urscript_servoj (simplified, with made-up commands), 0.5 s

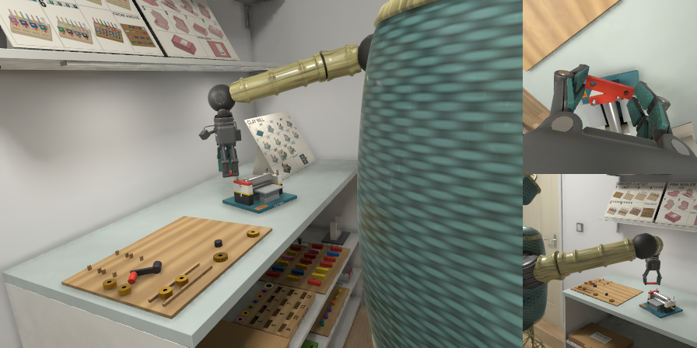R joints 109 32 65 87 -73 -77 -16, 844 -134 139, 1 0 -100, 91 -41 0, 75. Torso joints 621. Base. Camera -102 480 395, 76 -60 -24, -63 -77 -7
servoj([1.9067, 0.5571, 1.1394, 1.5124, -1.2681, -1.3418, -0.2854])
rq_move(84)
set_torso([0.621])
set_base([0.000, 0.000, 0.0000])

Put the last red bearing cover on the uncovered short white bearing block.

servoj([1.9157, 0.7241, 1.1486, 1.5225, -1.3038, -1.4015, -0.7737])
rq_move(106)
set_base([0.000, 0.000, -0.0002])
